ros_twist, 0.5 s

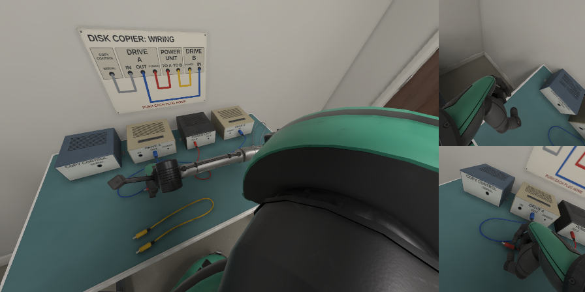R 422 -132 37, 12 27 -96, 91 -42 0, 10, tips 17 29 106, 18 65 108, 7 43 74, -10 41 66, -22 39 60. L 521 203 182, 16 -75 -64, -74 -52 43, 15, tips 17 -25 106, 17 -68 108, 6 -43 74, -10 -40 66, -21 -39 59. Base. Head -50 40. Camera 102 -65 513, 42 -58 -70, -76 -65 8

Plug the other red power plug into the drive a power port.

right_twist: {linear: {x: 0.015, y: -0.013, z: -0.044}, angular: {x: 0.00, y: 0.00, z: 0.00}}
right_gripper: {position: 0.010}
right_thumb: {thumb_x: 0.000, thumb_y: 0.000, thumb_z: 0.000}
right_index: {index_x: 0.000, index_y: 0.000, index_z: 0.000}
right_middle: {middle_x: 0.000, middle_y: 0.000, middle_z: 0.000}
right_ring: {ring_x: 0.000, ring_y: 0.000, ring_z: 0.000}
right_little: {little_x: 0.000, little_y: 0.000, little_z: 0.000}
left_twist: {linear: {x: 0.000, y: 0.000, z: 0.000}, angular: {x: 0.00, y: 0.00, z: 0.00}}
left_gripper: {position: 0.015}
left_thumb: {thumb_x: 0.000, thumb_y: 0.000, thumb_z: 0.000}
left_index: {index_x: 0.000, index_y: 0.000, index_z: 0.000}
left_middle: {middle_x: 0.000, middle_y: 0.000, middle_z: 0.000}
left_ring: {ring_x: 0.000, ring_y: 0.000, ring_z: 0.000}
left_little: {little_x: 0.000, little_y: 0.000, little_z: 0.000}
cmd_vel: {linear: {x: 0.000, y: 0.000}, angular: {z: 0.000}}
head: {pan: 0.00, tilt: 0.00}
